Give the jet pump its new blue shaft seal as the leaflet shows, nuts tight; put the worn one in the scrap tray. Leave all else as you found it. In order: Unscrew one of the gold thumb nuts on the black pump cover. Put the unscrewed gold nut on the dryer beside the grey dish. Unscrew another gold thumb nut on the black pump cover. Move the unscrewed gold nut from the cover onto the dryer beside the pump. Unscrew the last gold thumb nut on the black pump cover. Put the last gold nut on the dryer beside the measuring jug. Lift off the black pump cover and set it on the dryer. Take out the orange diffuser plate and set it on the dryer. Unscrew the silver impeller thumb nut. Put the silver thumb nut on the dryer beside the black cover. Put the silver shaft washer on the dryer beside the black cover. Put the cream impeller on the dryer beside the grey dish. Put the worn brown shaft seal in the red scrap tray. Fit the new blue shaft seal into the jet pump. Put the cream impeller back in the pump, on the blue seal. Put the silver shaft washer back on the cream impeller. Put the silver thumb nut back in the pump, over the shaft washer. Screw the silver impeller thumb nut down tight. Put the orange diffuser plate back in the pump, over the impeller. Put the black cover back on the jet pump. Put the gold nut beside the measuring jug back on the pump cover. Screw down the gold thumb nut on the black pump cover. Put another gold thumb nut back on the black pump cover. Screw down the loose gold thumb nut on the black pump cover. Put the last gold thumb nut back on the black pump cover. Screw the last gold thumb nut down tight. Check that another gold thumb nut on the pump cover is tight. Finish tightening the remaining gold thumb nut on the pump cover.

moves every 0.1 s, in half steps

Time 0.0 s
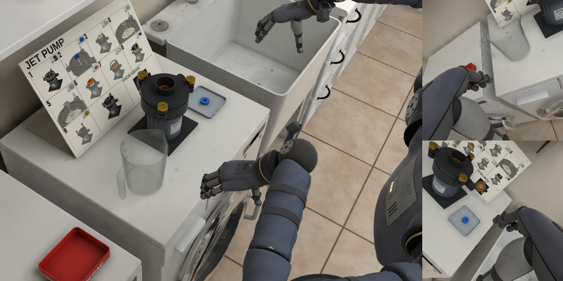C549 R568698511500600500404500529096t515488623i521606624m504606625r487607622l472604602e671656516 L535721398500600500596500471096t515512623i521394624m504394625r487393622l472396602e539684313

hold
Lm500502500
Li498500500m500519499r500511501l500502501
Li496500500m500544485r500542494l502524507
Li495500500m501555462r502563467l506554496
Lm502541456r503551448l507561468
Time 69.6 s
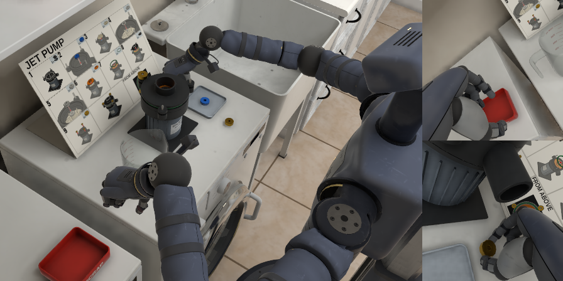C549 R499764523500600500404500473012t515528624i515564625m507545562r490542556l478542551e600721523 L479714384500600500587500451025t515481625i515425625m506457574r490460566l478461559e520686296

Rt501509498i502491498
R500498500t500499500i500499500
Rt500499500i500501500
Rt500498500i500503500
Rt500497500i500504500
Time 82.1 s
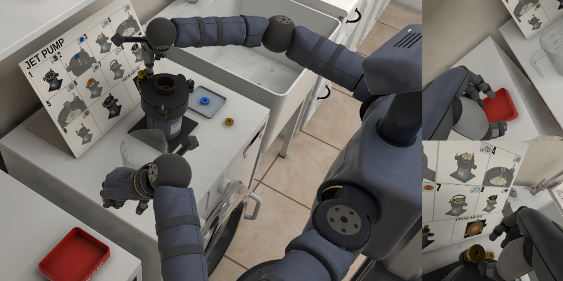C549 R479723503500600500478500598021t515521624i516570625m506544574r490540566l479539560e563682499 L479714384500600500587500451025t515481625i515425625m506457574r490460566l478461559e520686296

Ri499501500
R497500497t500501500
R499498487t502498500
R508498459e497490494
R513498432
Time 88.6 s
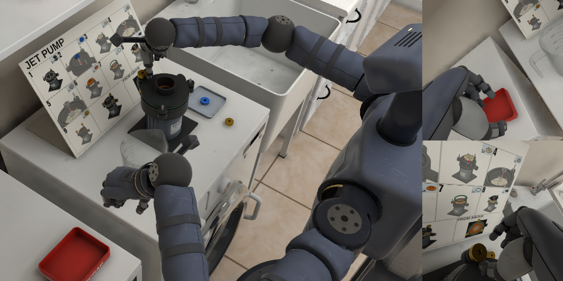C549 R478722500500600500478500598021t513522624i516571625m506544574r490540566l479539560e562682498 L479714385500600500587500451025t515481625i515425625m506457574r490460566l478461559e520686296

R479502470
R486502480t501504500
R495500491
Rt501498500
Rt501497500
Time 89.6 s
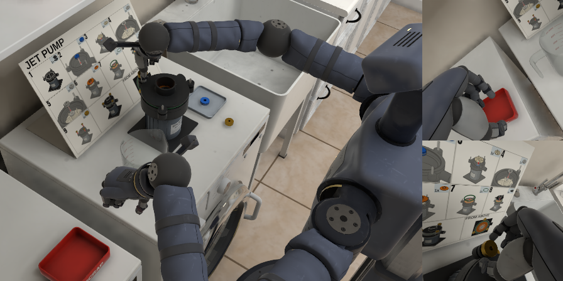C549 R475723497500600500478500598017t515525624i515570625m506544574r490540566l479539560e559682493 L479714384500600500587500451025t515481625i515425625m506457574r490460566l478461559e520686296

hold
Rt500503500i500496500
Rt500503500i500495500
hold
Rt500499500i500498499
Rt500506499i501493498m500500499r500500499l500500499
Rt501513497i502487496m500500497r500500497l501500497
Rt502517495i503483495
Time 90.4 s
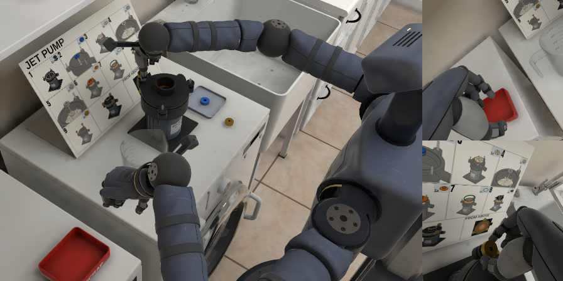C549 R475723497500600500478500598012t515528624i515566625m506544573r490540566l479539559e559682493 L479714384500600500587500451025t515481625i515425625m506457574r490460566l478461559e520686296

Rt502515495m500500497r500500497l501500497
Rt502516495i503483495m500500497r500500497l501500497
Ri502483495m500500497
R500496500m500500497r500500497l500500498
R500494500m500500497r500500497l500500498
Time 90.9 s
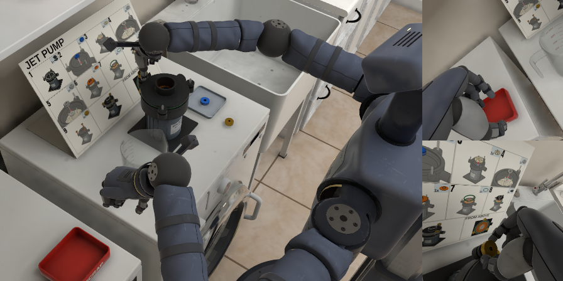C549 R475723497500600500478500598010t515529624i515565625m506544568r490540561l479539555e559682493 L479714384500600500587500451025t515481625i515425625m506457574r490460566l478461559e520686296

R500490500
R500488500m500500497r500501497l500501498
R501488499
hold
Rm500501498r499501499l500501499
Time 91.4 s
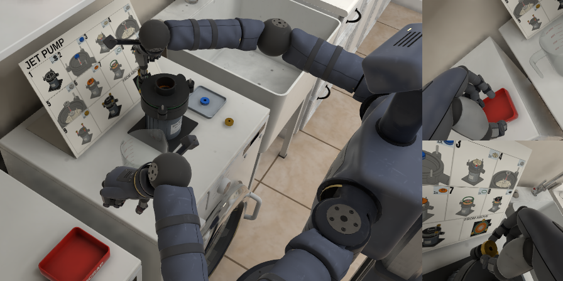C549 R476721497500600500478500598010t515529624i515565625m506544564r491541557l479540552e559681493 L479714384500600500587500451025t515481625i515425625m506457574r490460566l478461559e520686296

hold
hold
Rr500502499l500501499
R500490500
R500474500e503480497
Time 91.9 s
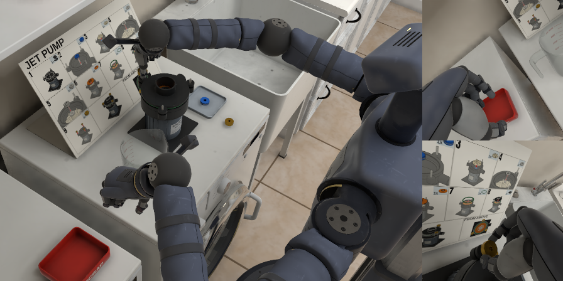C549 R475720497500600500478500598011t515529624i515565625m506545563r490543556l478542551e559681493 L479714384500600500587500451025t515481625i515425625m506457574r490460566l478461559e520686296

R506458492
R517450478500496500500
R528460465500490500500
R534478457500486500500
R542494446500484500500e522494532
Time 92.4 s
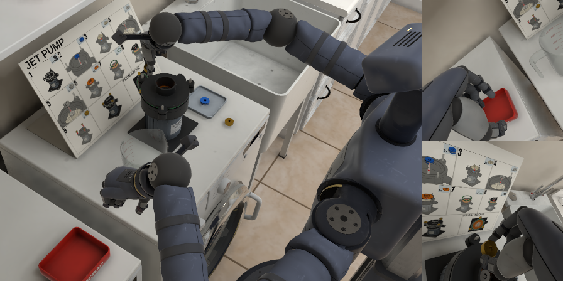C549 R481711488500600500470500596011t515529624i515565625m506545563r490543556l478542550e561676496 L479714384500600500587500451025t515481625i515425625m506457574r490460566l478461559e520686296

R553500428500482500500e521478527
R561500414500480500500e521458519
R567498408499480499500e522440509
R569498410499480499500e518438499
R567498408499480499500e512450492
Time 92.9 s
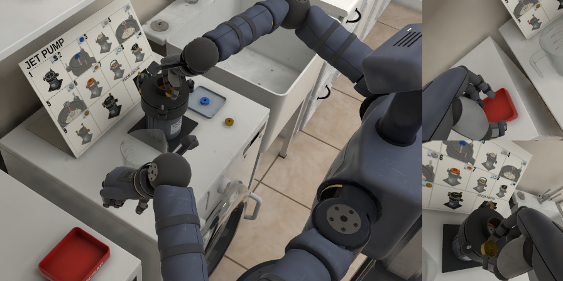C549 R498711466499600501454499589011t515529624i515565625m506545563r490543556l478542550e567665500 L479714384500600500587500451025t515481625i515425625m506457574r490460566l478461559e520686296

R566502410499480499500e509450483
R566504410499480499500e502462479
R555526425499480499500e493490484
R534564451499482499500e486522494
R513598479499486499500e484544504
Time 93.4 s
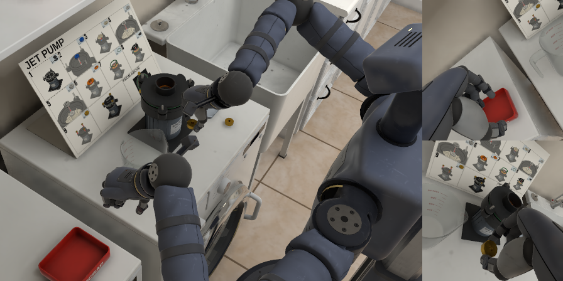C549 R511720447499600500439499579011t515529624i515565625m506545563r490543556l478542550e567660497 L479714384500600500587500451025t515481625i515425625m506457574r490460566l478461559e520686296

R503610494499488499500e484554507
R500612500499488499500e484570510
R501610499500488500500
R503610500500488500500
R501608501500488500500
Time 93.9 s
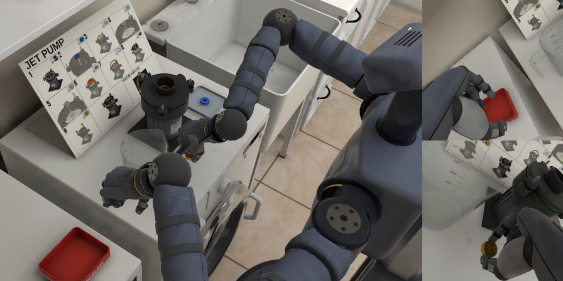C549 R511747447500600500431500573011t515529624i515565625m506545563r490543556l478542550e563677499 L479714384500600500587500451025t515481625i515425625m506457574r490460566l478461559e520686296

R501592501500492500500
R500564500e494534494
R500538500 Le500500500
R500524500
R500514500
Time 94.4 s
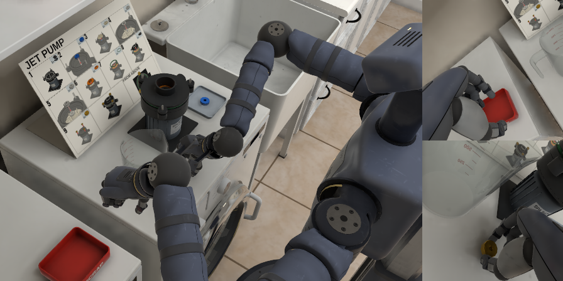C549 R511763447500600500429500570011t515529624i515565625m506545563r490543556l478542550e561686498 L479714384500600500587500451025t515481625i515425625m506457574r490460566l478461559e520686296

hold
R500500500
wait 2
Rt500508498i501492498
Rt500501500i500499500
Rt500498500i500501500
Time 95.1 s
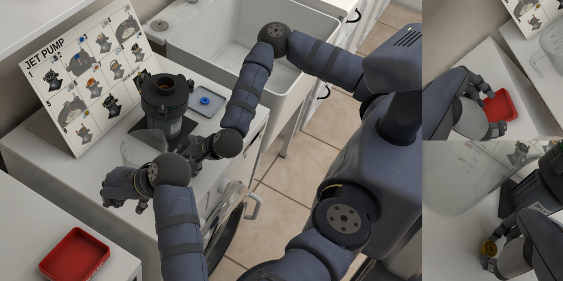C549 R511764447500600500429500570012t515528624i515565625m506545563r490543556l478542550e561686497 L479714384500600500587500451025t515481625i515425625m506457574r490460566l478461559e520686296

Rt500497500i500503500
Rt500497500i500503500
Rt500493500i500508500m500499503r500499502l500499501
Rt500485500i500515500m500499507r500496504l501498505
Rt500479500i500521500m500499508r500499505l500499504
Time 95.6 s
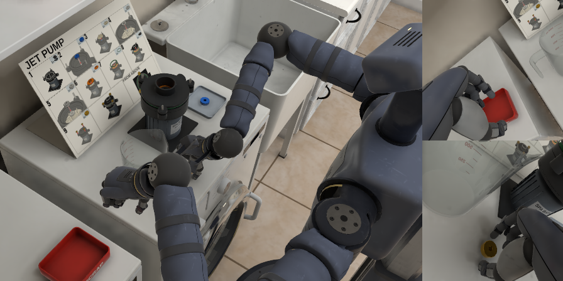C549 R511764447500600500429500570030t515516624i515578626m506544567r490541559l478540553e561686497 L479714384500600500587500451025t515481625i515425625m506457574r490460566l478461559e520686296

Rm500500506r500499503l501498504
Rm500500505r500501504l500499504
Rl501499504
Rr500501503
R500498500r500500502
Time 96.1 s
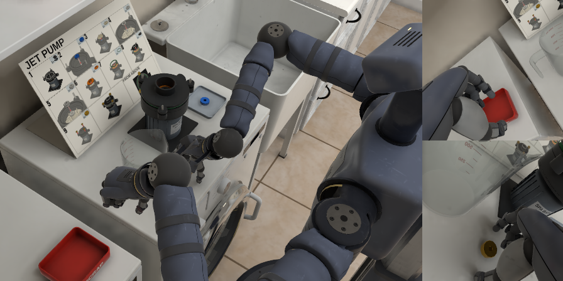C549 R511764447500600500429500570049t515503624i515591626m506543574r490542564l479539559e561686497 L479714384500600500587500451025t515481625i515425625m506457574r490460566l478461559e520686296

Rl500500501
R500498500r500499501
R500498500r500499501
R500490500
R501480501
R501456501r500500501
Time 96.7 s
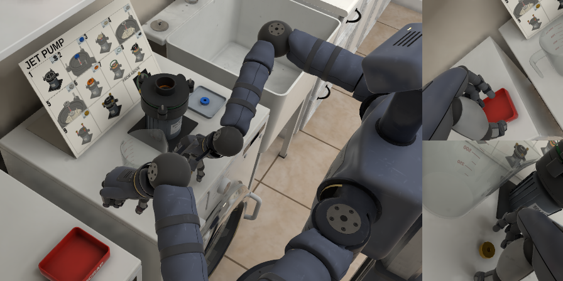C549 R511762447500600500429500570049t515503624i515591626m506543574r490540566l479539559e562685498 L479714384500600500587500451025t515481625i515425625m506457574r490460566l478461559e520686296

R500426500
R500402500500502500500e511446509
R500394500500504500500e513436505
R500392500e515436505
R501392499500502500500e516442502
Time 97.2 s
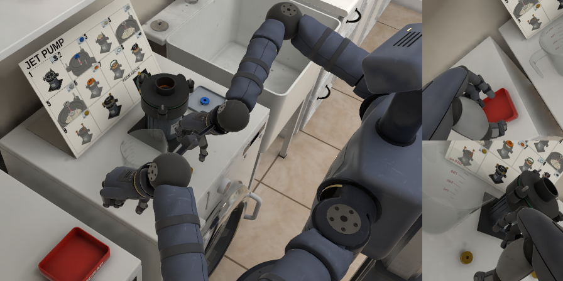C549 R511740447500600500430500572049t515503624i515591626m506543574r490540566l479539559e565671500 L479714384500600500587500451025t515481625i515425625m506457574r490460566l478461559e520686296

R498392504500504500500e517444500
R494396511e520450503
R484418535500504500500e524462513
R467456567501506499500
R454486591500506500500
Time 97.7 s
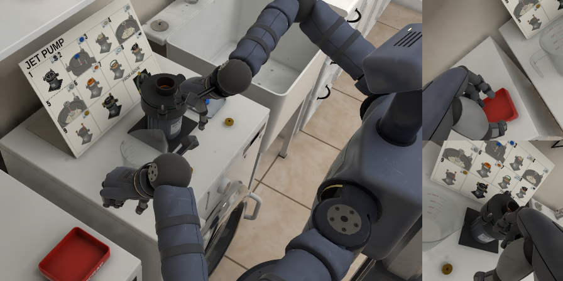C549 R509715452499600500433500574049t515503624i515591626m506543574r490540566l479539559e570660503 L479714384500600500587500451025t515481625i515425625m506457574r490460566l478461559e520686296

R451500599499504499500
R451500599500504500500
R454500597501506501500e521508525
R458500587501506501500
R466500569
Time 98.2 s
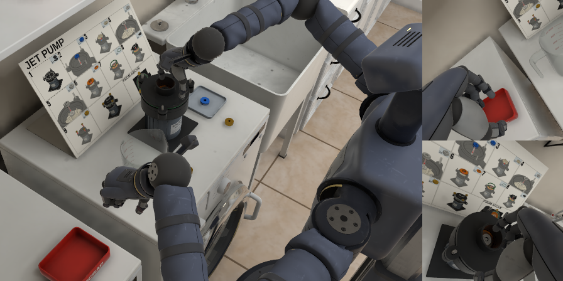C549 R496714478500600500436500577049t515503624i515591626m506543574r490540566l479539559e576664510 L479714384500600500587500451025t515481625i515425625m506457574r490460566l478461559e520686296

R478502546500502500500
R488500525
R496498510
hold
R500500500
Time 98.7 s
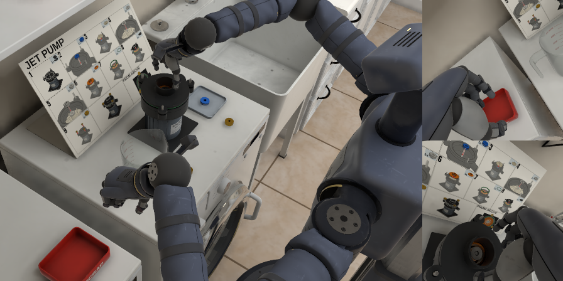C549 R492714487500600500437500578049t515503624i515591626m506543574r490540566l479539559e576665511 L479714384500600500587500451025t515481625i515425625m506457574r490460566l478461559e520686296

hold
hold
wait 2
R501516501
R500532503
R500538503
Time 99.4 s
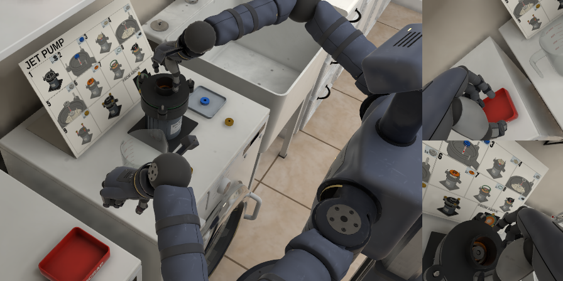C549 R492717487500600500437500578049t515503624i515591626m506543574r490540566l479539559e576667512 L479714384500600500587500451025t515481625i515425625m506457574r490460566l478461559e520686296

R500530500
R500518500
hold
hold
hold
Rt500506500i500496500
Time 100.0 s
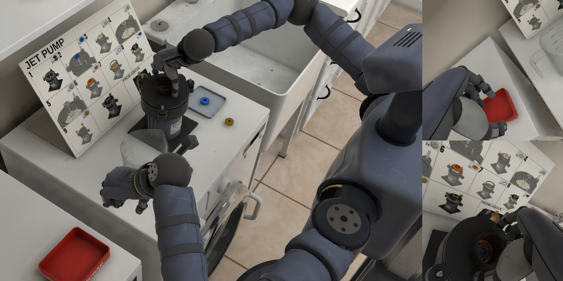C549 R492722487500600500437500578049t515503624i515591626m506543574r490540566l479539559e576669512 L479714384500600500587500451025t515481625i515425625m506457574r490460566l478461559e520686296

hold
Rt500506500i500496500
Rt500505500i500496500
Rt500505500i500496500
Rt500505500i500496500
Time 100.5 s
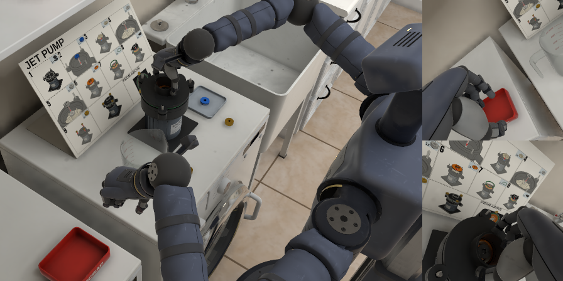C549 R492722487500600500437500578038t515511624i515584626m506543574r490540566l479539559e576669512 L479714384500600500587500451025t515481625i515425625m506457574r490460566l478461559e520686296

Rt500499500i500496500
Ri500495500
Ri500499500
Rt500509500i501493500r500500499l500500499
Rt501518498i502485498m500500497r500500497l501500498
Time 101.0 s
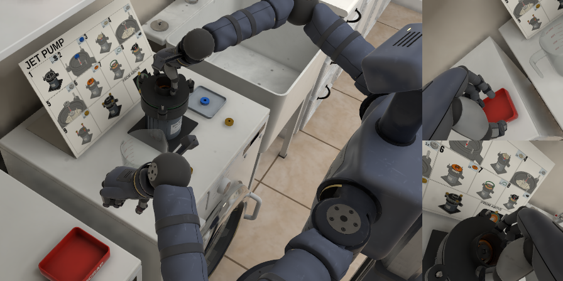C549 R492722487500600500437500578035t515512624i515580626m506543574r490540566l479539559e576669512 L479714384500600500587500451025t515481625i515425625m506457574r490460566l478461559e520686296

Rt501525496i502478496l501500497
Rm500500497r500500497
Rt502525496i502476495m500500497r500500497l501500497
R500490500m500500497r500500497
R500472500m500500497r500500497l500500498e502482496
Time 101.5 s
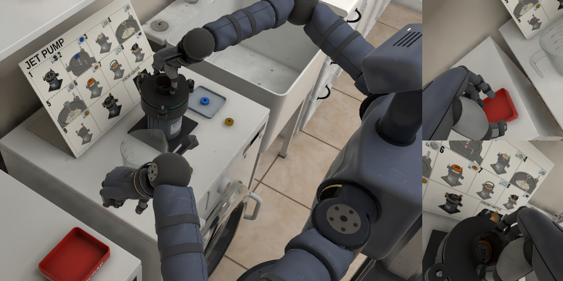C549 R492721487501600500437500578033t515514624i515579626m506544568r490540561l480539555e576669512 L479714384500600500587500451025t515481625i515425625m506457574r490460566l478461559e520686296

R500452500m500500497r500500497l500500498e507470496
R503438500501502501500
R509442497501498501500m500500497r500501497l500501498
R516460493500492500500
R531480487500486500500
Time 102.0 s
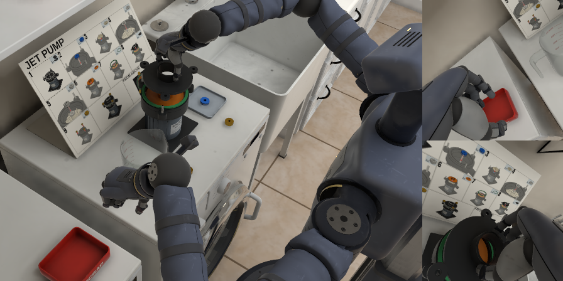C549 R494709486500600500435500576033t515514624i515579626m506544564r491541557l479540552e578663512 L479714384500600500587500451025t515481625i515425625m506457574r490460566l478461559e520686296

R550494477500482500500m500501498r499501499l500501499
R571502471500474500500
R590506461500468500500e561494544
R601506456499464499500r500502499l500501499
R607506453499464499500
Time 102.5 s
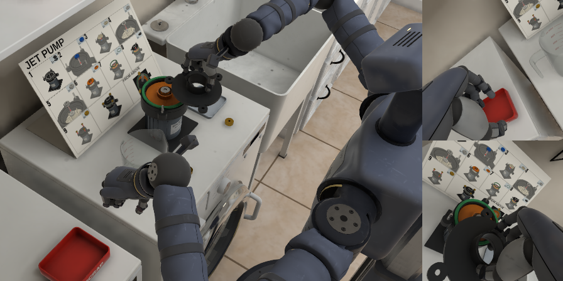C549 R516710476499600500417499555033t515514624i515579626m506545563r490543556l478541551e591662521 L479714384500600500587500451025t515481625i515425625m506457574r490460566l478461559e520686296

R593522458499464499500
R569550470499466499500
R541580483499470499500e525542523
R517600492500476497500e511552520
R503610497499478499500e504562516
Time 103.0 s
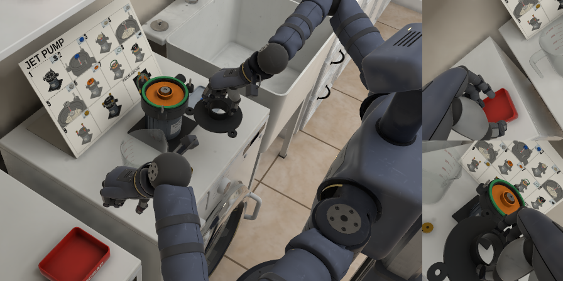C549 R529728471500600500405500531033t515514625i515579626m506545563r490543556l478542550e600671529 L479714384500600500587500451025t515481625i515425625m506457574r490460566l478461559e520686296

R500614500500478500500e504564513
R500614500500478500500e504562510
R501612501500478500500e504560507
R500594500499484501500 Le500500500
R500564500499492501500
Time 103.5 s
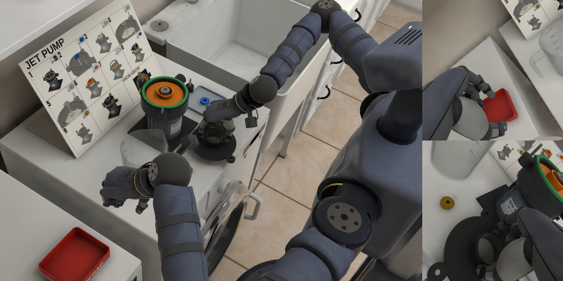C549 R529754471500600500401500514033t515514625i515579626m506545563r490543556l478542550e600687531 L479714385500600500587500451025t515481625i515425625m506457574r490460566l478461559e520685296

R500540500
R499522501
R500516500
hold
hold
hold
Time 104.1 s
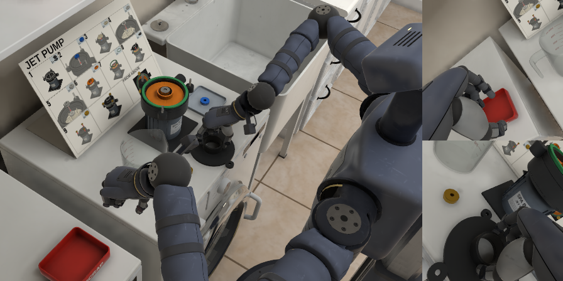C549 R529761471500600500401500513033t515514624i515579626m506545563r490543556l478542550e600691531 L479714384500600500587500451025t515481625i515425625m506457574r490460566l478461559e520686296

Rt501519497i502482497
Rt500506500i500494500
Rt500499500i500501500
Rt500498500i500502500
Rt500497500i500503500
Rt500496500i500504500
Rt500497500i500503500
Rm500499504r500498504l500499503
Rt500500499m500498507r500499503
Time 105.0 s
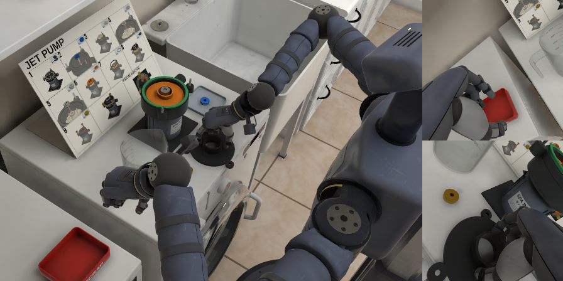C549 R529761471500600500401500513041t515508625i515585626m506544563r490543557l478541551e600691531 L479714384500600500587500451025t515481625i515425625m506457574r490460566l478461559e520686296

Rt500501500m500498507r500498507l501498506
Rm500500506r500500504l501499503
Rm500501505r500500504l500500502
R500498500r500500502l500500502
R500482500r500500502
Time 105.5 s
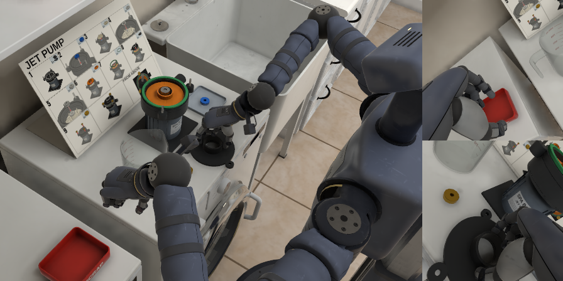C549 R529761471500600500401500513040t515509625i515585626m506543573r490541563l478540556e600691531 L479714384500600500587500451025t515481625i515425625m506457574r490460566l478461559e520686296

R500458500e500470503
R501430499500504500500r500499501l500500502e503454500
R501406499500508500500r500499501e503444500 Le503498500
R500396500501510499500r500499501e503440497
R499392501500512500500l501500501e503436494
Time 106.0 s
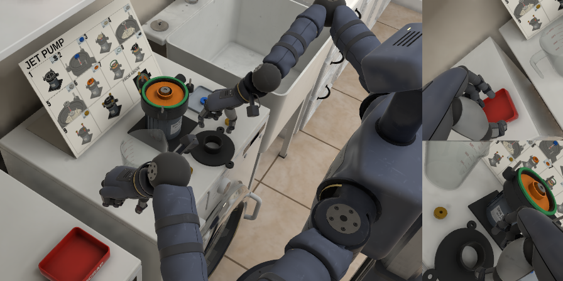C549 R528741471500600500402500518040t515509625i515585626m506544574r490540565l478540559e601679531 L479714384500600500587500451025t515481625i515425625m506457574r490460566l478461559e520686296

R499398501500512500500r500500501
R489398505500512500500
R461418518501514499500
R433442528501518499500
R413472536500520500500e457484475
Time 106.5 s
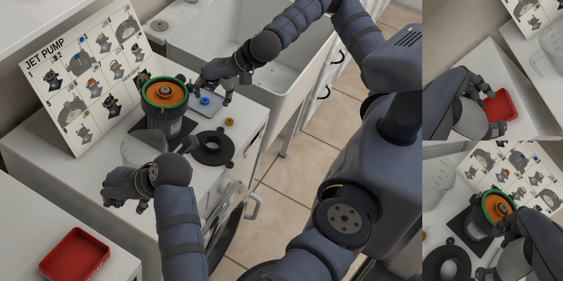C549 R523719473500600500404500529040t515509625i515585626m506544574r490540566l479539560e599668528 L479714384500600500587500451025t515481625i515425625m506457574r490460566l478461559e520686296

R404492542500520500500e453494473
R401500544500518500500e448502472
R406502543501518501500e446508469
R423502535501516501500e458504474
R444504526501512501500
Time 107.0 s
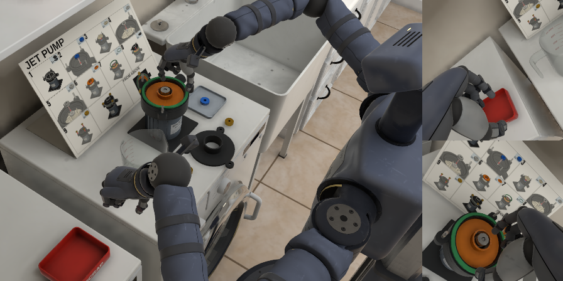C549 R499717484501600500411501545040t515509625i515585626m506544574r490540566l479539560e586668520 L479714384500600500587500451025t515481625i515425625m506457574r490460566l478461559e520686296

R466502516
R483502508500502503500
R494500503500502503500
R499500501
hold
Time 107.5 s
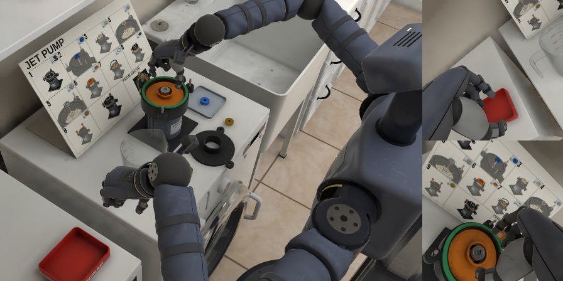C549 R492717487500600500413500549040t515509625i515585626m506544574r490540566l479539560e583668518 L479714384500600500587500451025t515481625i515425625m506457574r490460566l478461559e520686296

hold
hold
R500516500
R500534500
R500542500
R500540500
